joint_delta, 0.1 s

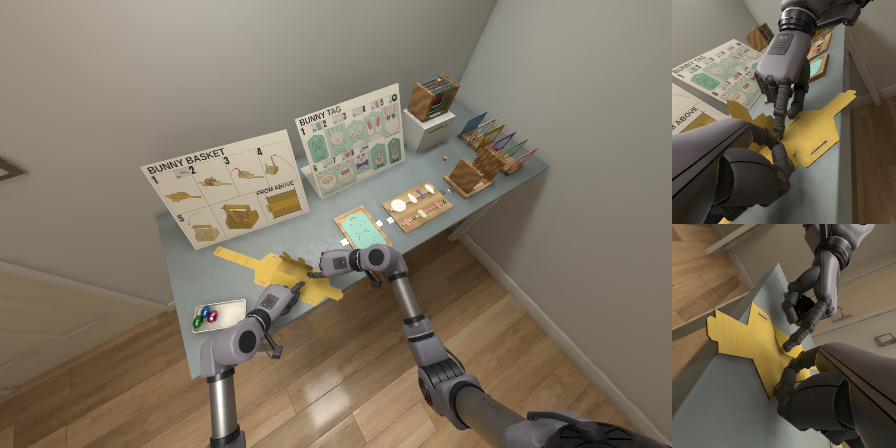R joints 4 2 91 -127 73 71, 472 -53 3, 49 20 -85, -9 98 18, 0, tips 33 78 95, 27 111 121, 5 40 64, -11 37 59, -27 36 55. L joints -13 4 114 -144 63 136, 391 83 2, 15 -13 -98, -74 64 -20, 0, tips 33 -78 95, 26 -110 121, 5 -40 64, -11 -37 59, -27 -36 55. Torso joints 513. Base. Camera 224 -18 729, 47 -13 -87, -27 -96 0

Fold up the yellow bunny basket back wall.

R498497502485502499500t500500501i499494502m500500500r500500500l500500500 L496509518500511513500i500504501r500500500l500500501 B500500500
